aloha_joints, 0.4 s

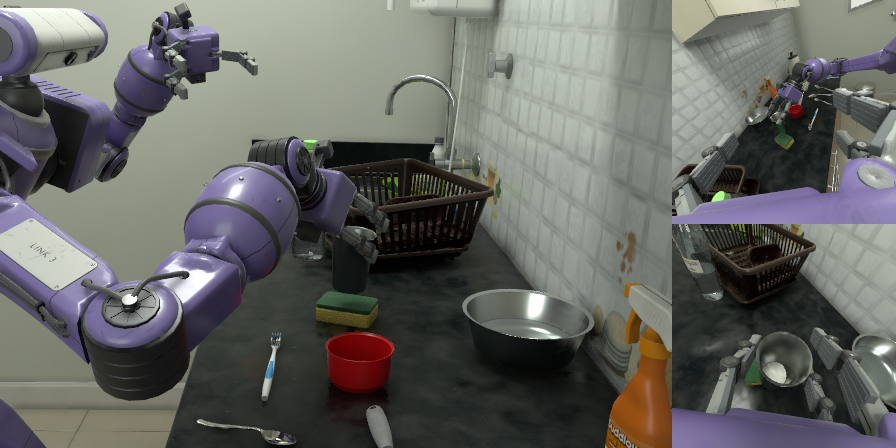R joints 85 60 -34 119 -112 60 17, 634 31 161, 47 66 -58, 82 -58 0, 66. L joints 15 72 73 123 -44 75 -25, 396 280 385, 48 -84 -27, -88 -46 -12, 128. Torso joints 330. Camera 548 -1108 505, 5 96 -28, 100 -4 3
[0.261, 1.263, 1.281, 2.149, -0.776, 1.306, -0.439, 1.00, 1.482, 1.053, -0.596, 2.079, -1.956, 1.045, 0.300, 0.52, 0.330]

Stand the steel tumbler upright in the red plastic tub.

[0.261, 1.264, 1.282, 2.150, -0.776, 1.306, -0.437, 1.00, 1.325, 1.284, -0.459, 2.146, -1.880, 0.972, 0.322, 0.50, 0.330]
